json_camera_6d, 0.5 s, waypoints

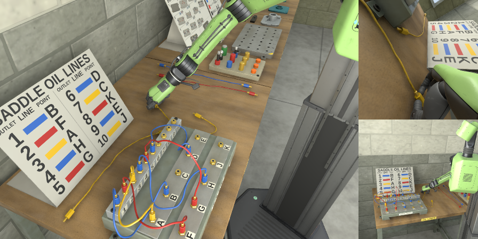R -104 -54 1140, -36 47 81, -68 46 -57, 4, tips 18 33 106, 18 60 107, 7 43 69, -10 40 61. Base. Camera 706, 3 -76 -65
{"arm": {"position": [-0.104, -0.054, 1.140], "rotation": [0.642, 0.752, -0.152, -0.678, 0.464, -0.570], "gripper": 0.004, "thumb": [0.018, 0.033, 0.106], "index": [0.018, 0.060, 0.107], "middle": [0.007, 0.043, 0.069], "ring": [-0.010, 0.040, 0.061]}, "base": [0.000, 0.000, 0.000]}

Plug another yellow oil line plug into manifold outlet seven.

{"arm": {"position": [-0.106, -0.054, 1.140], "rotation": [0.738, 0.605, 0.299, -0.217, 0.632, -0.744], "gripper": 0.002, "thumb": [0.018, 0.033, 0.106], "index": [0.019, 0.058, 0.107], "middle": [0.007, 0.043, 0.070], "ring": [-0.010, 0.040, 0.062]}, "base": [0.000, 0.000, 0.000]}
